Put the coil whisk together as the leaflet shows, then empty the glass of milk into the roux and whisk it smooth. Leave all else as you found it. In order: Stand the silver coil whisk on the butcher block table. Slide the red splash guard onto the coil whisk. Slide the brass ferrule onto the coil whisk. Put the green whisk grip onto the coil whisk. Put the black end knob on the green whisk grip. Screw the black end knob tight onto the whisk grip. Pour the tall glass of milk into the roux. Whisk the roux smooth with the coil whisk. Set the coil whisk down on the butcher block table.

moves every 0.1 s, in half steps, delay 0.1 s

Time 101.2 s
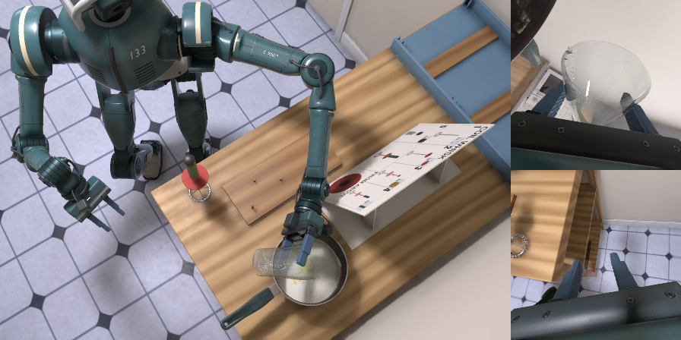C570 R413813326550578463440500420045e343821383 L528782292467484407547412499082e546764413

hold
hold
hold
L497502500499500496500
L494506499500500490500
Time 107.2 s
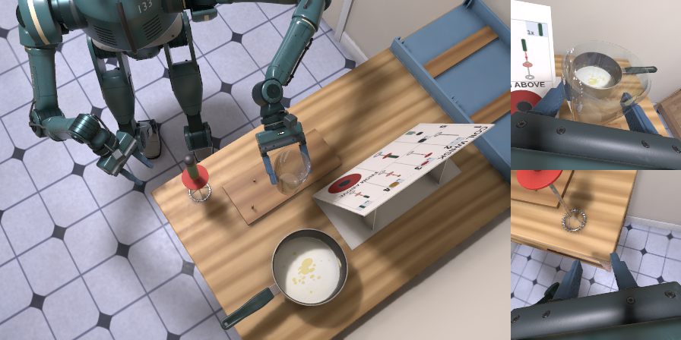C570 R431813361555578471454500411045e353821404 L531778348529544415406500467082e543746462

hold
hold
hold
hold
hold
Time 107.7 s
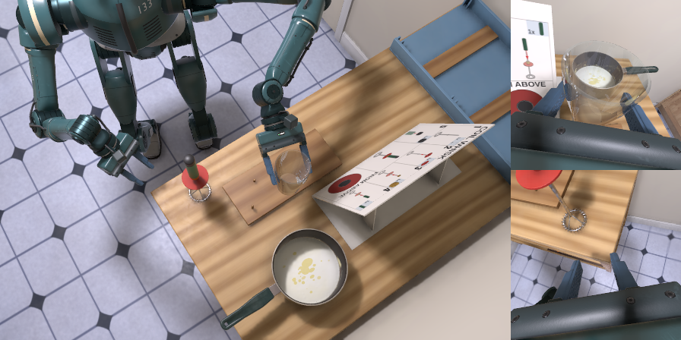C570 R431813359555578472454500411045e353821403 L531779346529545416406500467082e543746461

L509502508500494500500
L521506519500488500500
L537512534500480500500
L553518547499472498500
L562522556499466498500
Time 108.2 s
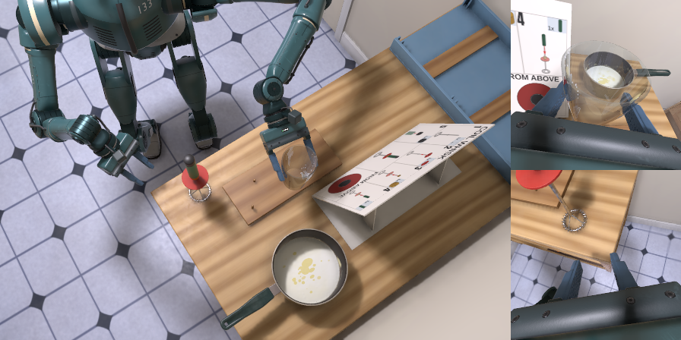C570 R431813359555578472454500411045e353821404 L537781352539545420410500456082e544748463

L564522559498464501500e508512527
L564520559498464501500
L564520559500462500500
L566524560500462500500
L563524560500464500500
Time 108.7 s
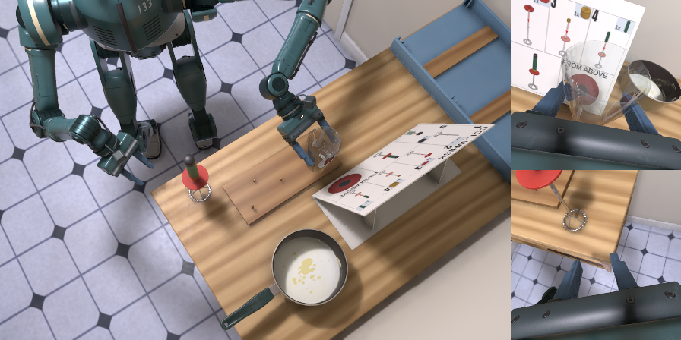C570 R431813359555578472454500411045e353821404 L556789369566545439432500426082e547754471

L563522560500464500500
L563522560499464498500
L561522561499464498500
L562524563500462500500
L561522561500462500500
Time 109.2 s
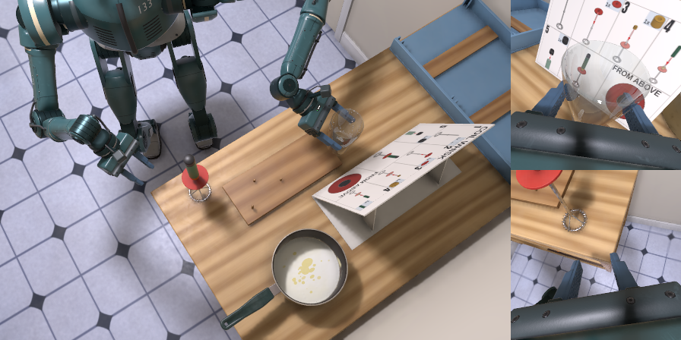C570 R431813360555578472454500411045e353821404 L571795385581545462458499409082e548758475

L560522562500464500500
L560522562500464500500
L557524559500464500500
L547536550502470499500
L533546538502480499500
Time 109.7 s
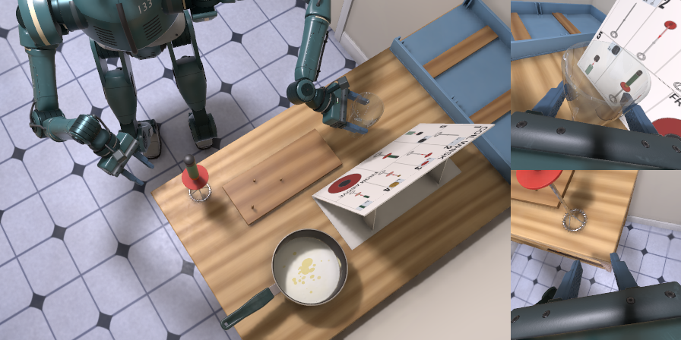C570 R431813360555578472454500411045e353821404 L587802401589545491491499400082e549761478

L516544520500490500500
L505538506
L499528498
L497520500
L498510501
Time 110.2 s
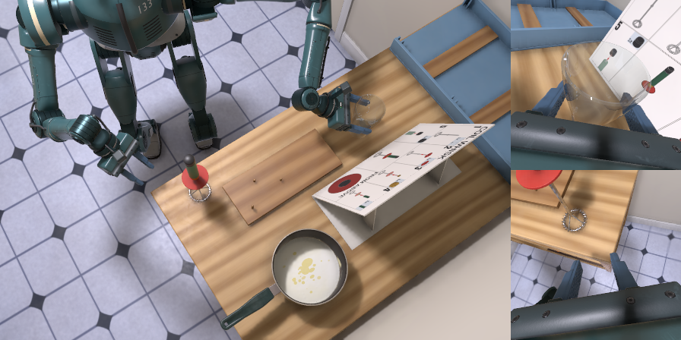C570 R431813360555578472454500411045e353821404 L591812405590545498498500400082e549763476

hold
L500506500
hold
L500508500501500502527
hold
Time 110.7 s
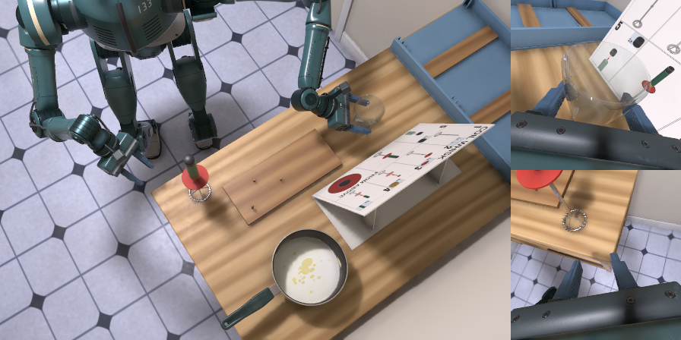C570 R431813360555578472454500411045e353821404 L591813405590544498498499400087e549763476

hold
hold
hold
hold
L497498500
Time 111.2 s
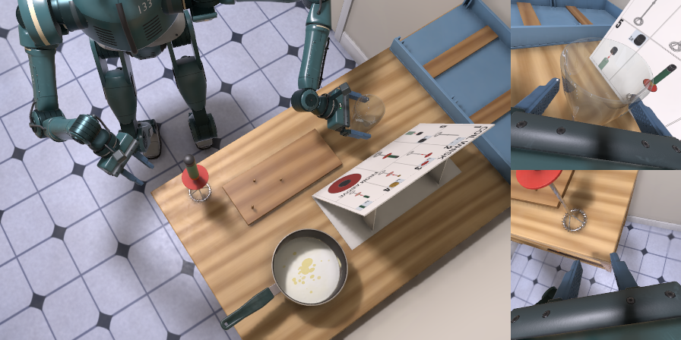C570 R431813360555578472454500411045e353821404 L591814405589545498498500400109e549763476

L488496502
L476494501
L453490502
L432486501
L420482502
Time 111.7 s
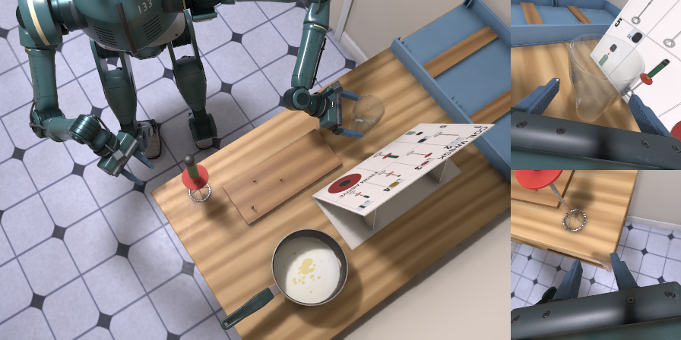C570 R431813360555578472454500411045e353821404 L583812405589545498498500400109e549763476

L418482499503502500492
L417480492504512502500e495486478
L417476482507522505492
L420474474506528508492
L424476468508530507492
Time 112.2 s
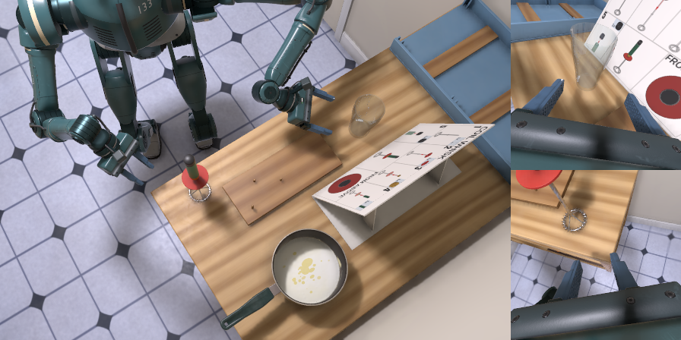C570 R431813360555578472454500411045e353821403 L560806402587547489486503401093e548760471

L427474466508532507492
L427474469509534508492
L427474469509534508492e494478482
L426476467508534507492e492472481
L424476468506534508492
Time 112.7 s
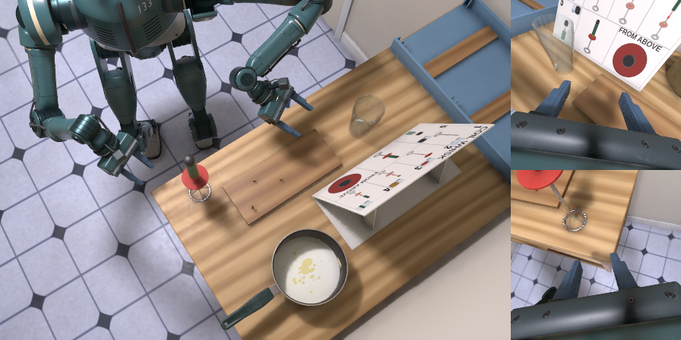C570 R431813360555578472454500411045e353821404 L540799393577555467456508411073e547756467

L424476468509534508492
L424474468509534508492
L422476470509534508492
L424476471507534509493
L424476471506534508500e487476477
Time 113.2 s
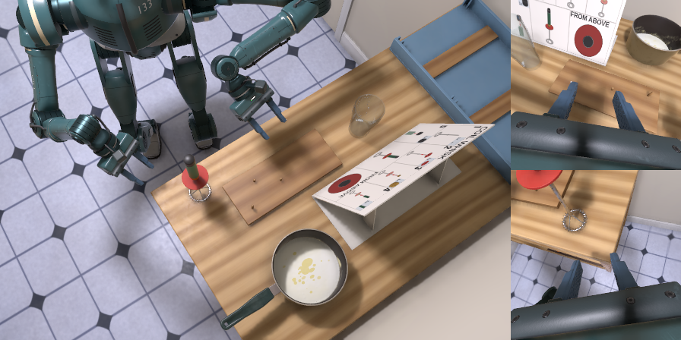C570 R431813360555578472454500411045e353821403 L519792385559563449429510430054e544750461

L422476470508534507500e483472472
L422474470509532508500e483474472
L424476471509532508500e482478474
L422476472509534508500e483478475
L422474472506534508500e480478475
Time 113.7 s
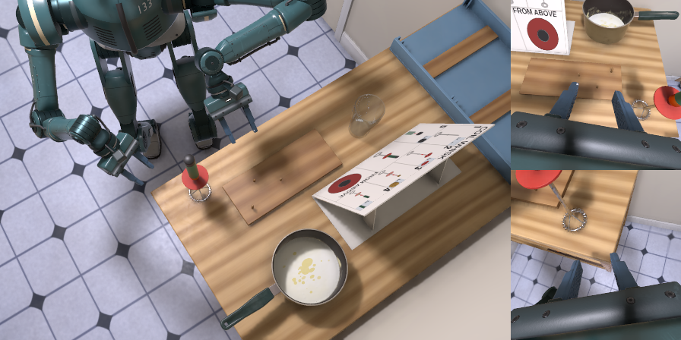C570 R431813360555578472454500411045e353821404 L498785376536570439411508456054e539743453

L420474474506534508500
L420476474509534508500
L423476474509534508500
L425476476508532507500
L431478478506530508500
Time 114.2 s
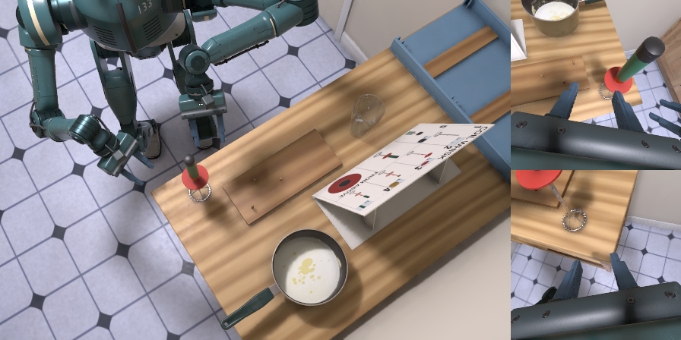C570 R431813360555578472454500411045e353821404 L477778369511577437401504487054e533739445

L448484483505524506500
L469490489502514503500
L486494496501506502500
L494498499
hold
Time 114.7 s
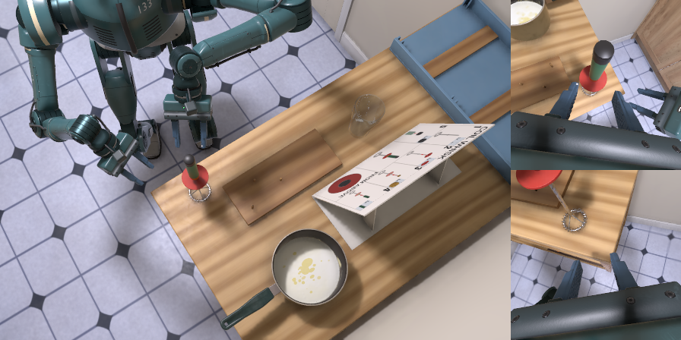C570 R431813360555578472454500411045e353821404 L466775366499579439400500502054e529738440

hold
hold
hold
L502500499
L503500498
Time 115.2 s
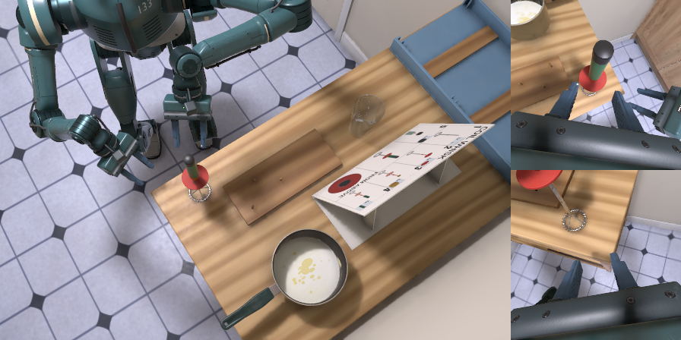C570 R431813360555578472454500411045e353821404 L466775366499579439400500502054e529738440

hold
hold
hold
L500508490e496496498
L499516480
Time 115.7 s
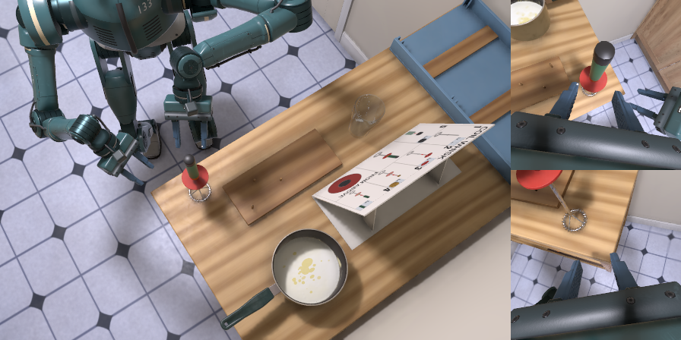C570 R431813360555578472454500411045e353821404 L467775365499579439400500502054e529737440

L501522469
L501526459
L501520456
L499514460
L500508467
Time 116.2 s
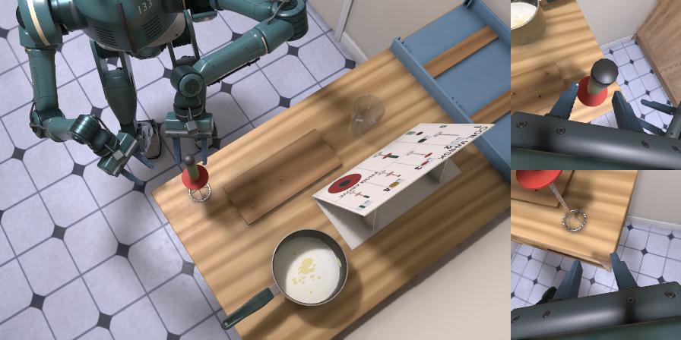C570 R431813360555578472454500411045e353821403 L467780355499579439400500502054e527740435

L499506473
hold
L499500496
L500500500
L500500500500500500460
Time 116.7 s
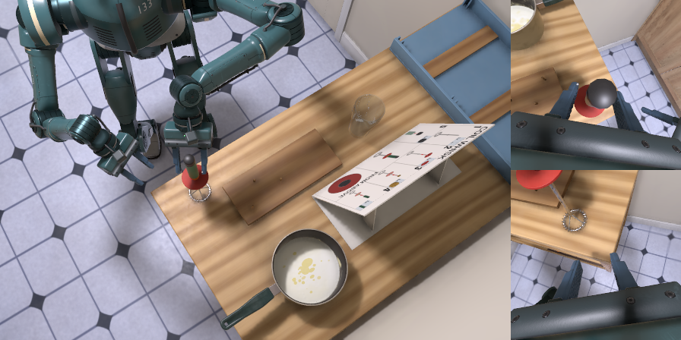C570 R431813360555578472454500411045e353821403 L467781351499579439400500502054e524741432

L500500500500500500460
L500500500500500500460
L500500500500500500460
hold
hold
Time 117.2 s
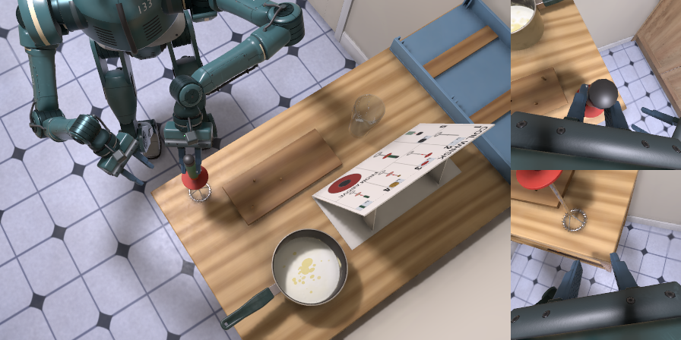C570 R431813360555578472454500411045e353821403 L467781351499579439400500502025e524741432

hold
hold
hold
hold
L500488500
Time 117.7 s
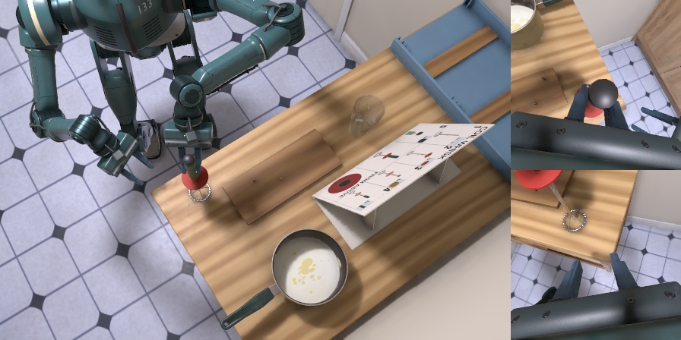C570 R431813360555578472454500411045e353821403 L467781351499579439400500502025e525741432

L503472500
L508450501500498500500
L522436503498494501500
L551438503498488501500e511476527
L578450505499480498500
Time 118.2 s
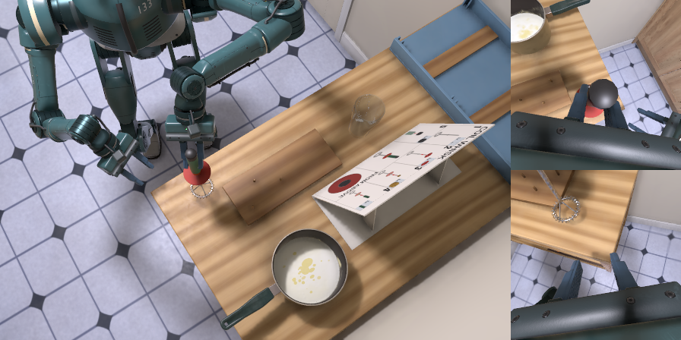C570 R431813360555578472454500411045e353821403 L471771351501579439400500499025e524738434

L595458507499476498500
L597464507500476500500
L599464506500476500500
L597466507500476500500
L597464507500476500500
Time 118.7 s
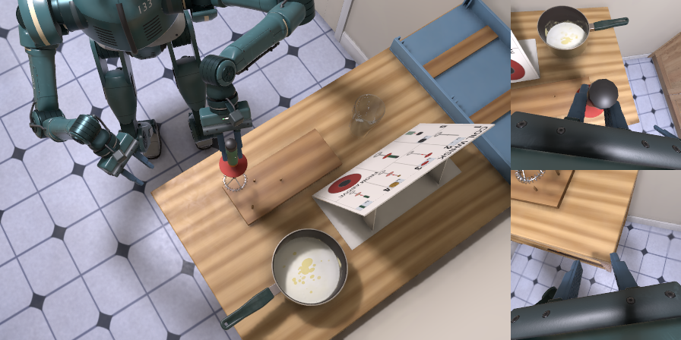C570 R431813360555578472454500411045e353821403 L499759353515579441403500475025e532736445

L597464507499474498500e514494527
L597466507499474498500e510490525
L597464510498476501500
L596464508500476500500
L596464508499476498500
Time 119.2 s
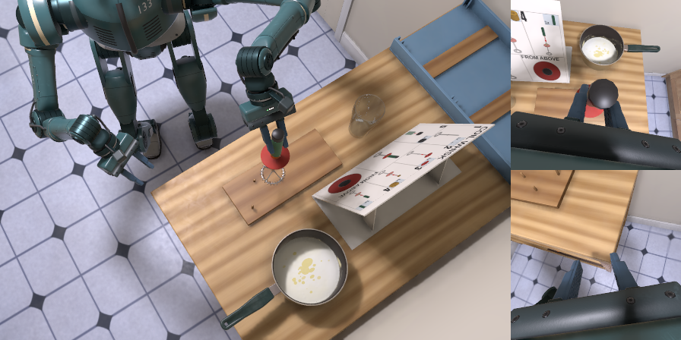C570 R431813360555578472454500411045e353821404 L523751356527579445410499456025e534735450

L589468506499478498500
L582472507499480498500
L558478505500484500500
L534484504500490500500
L514490502
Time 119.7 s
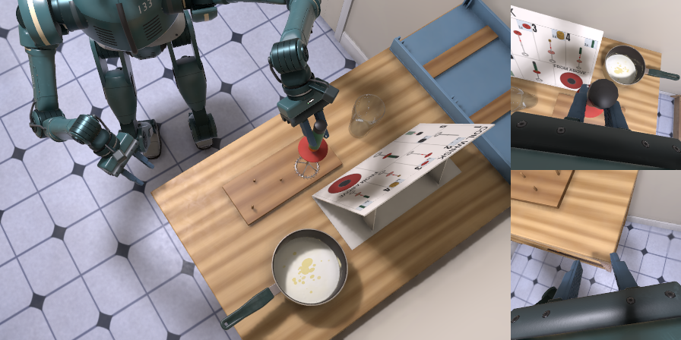C570 R431813360555578472454500411045e353821404 L544744358537579451420500440025e534734451

hold
hold
hold
hold
hold
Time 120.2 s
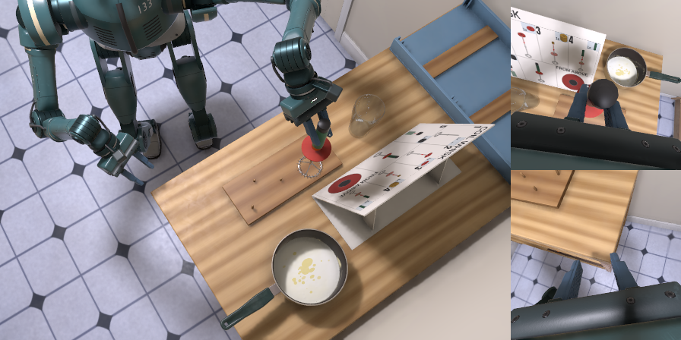C570 R431813360555578472454500411045e353821404 L545744358537579451420500440025e534734451

hold
hold
hold
hold
B501500500
